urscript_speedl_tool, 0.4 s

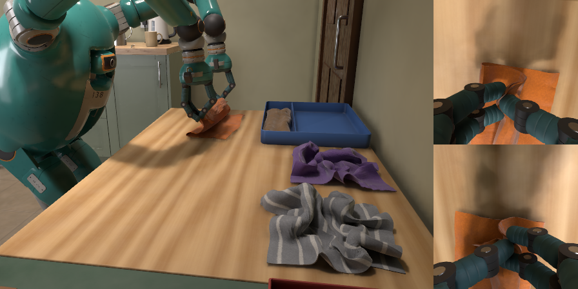R -46 253 995, 10 99 -1, -98 10 16, 0, tips 0 -1 141, 12 9 146, -12 -1 142. L 14 252 1231, 10 100 -1, 98 -10 -17, 0, tips 0 3 141, 12 -8 145, -12 -7 145. Base. Camera 318, 0 32 95, 100 1 0

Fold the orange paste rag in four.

speedl(in_tool([-0.005, 0.059, -0.064, 0.00, 0.00, 0.00]), a=5) # right
rq_move(255) # right
set_thumb([0.000, 0.000, 0.000]) # right
set_index([0.000, 0.000, 0.000]) # right
set_middle([0.000, 0.000, 0.000]) # right
speedl(in_tool([0.004, -0.059, -0.061, 0.00, 0.00, 0.00]), a=5) # left
rq_move(255) # left
set_thumb([0.000, 0.000, 0.000]) # left
set_index([0.000, 0.000, 0.000]) # left
set_middle([0.000, 0.000, 0.000]) # left
set_base([0.000, 0.000, 0.000])
